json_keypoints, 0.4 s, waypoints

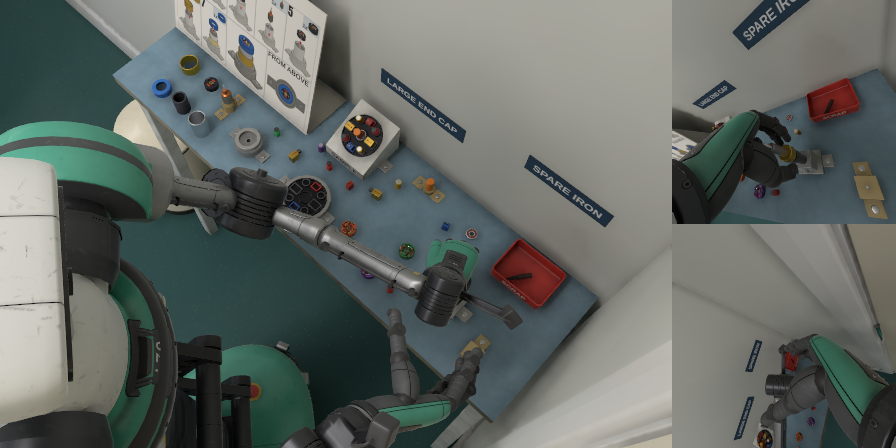R 436 -10 378, 34 92 -22, 80 -40 -44, 96, tips 15 -12 123, 21 106 124, 4 106 125, -13 107 122, -28 104 102. L 527 149 107, 1 0 -100, -48 -88 0, 34, tips 15 -22 125, 24 -71 125, 7 -71 125, -10 -40 66, -21 -39 59. Base. Camera 320 -202 1166, 2 41 -91, 99 -11 -3
{"right": {"points": [395.1, -120.1, 404.5, 389.1, 13.0, 403.6, 482.3, -33.6, 352.7], "thumb": [14.9, -12.0, 123.1], "index": [21.1, 105.7, 124.2], "middle": [3.9, 106.3, 125.3], "ring": [-12.5, 106.7, 121.6], "little": [-28.1, 104.4, 102.2]}, "left": {"points": [526.7, 148.8, 226.6, 514.4, 125.1, 106.5, 540.5, 172.3, 106.6], "thumb": [15.0, -22.2, 124.6], "index": [24.3, -70.9, 125.1], "middle": [6.6, -71.5, 125.4], "ring": [-10.2, -40.0, 66.1], "little": [-21.3, -39.5, 59.1]}, "base": [0.0, 0.0, 0.000]}

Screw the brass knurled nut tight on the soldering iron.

{"right": {"points": [394.4, -120.0, 404.0, 388.5, 13.1, 403.1, 481.8, -33.7, 352.4]}, "left": {"points": [527.5, 148.9, 226.3, 517.1, 129.4, 106.3, 538.8, 168.7, 106.4], "thumb": [14.7, -28.2, 124.6], "index": [23.3, -66.9, 125.1], "middle": [6.6, -66.5, 125.4], "ring": [-10.3, -40.9, 66.1], "little": [-20.9, -39.5, 59.1]}, "base": [0.5, 0.2, 0.000]}
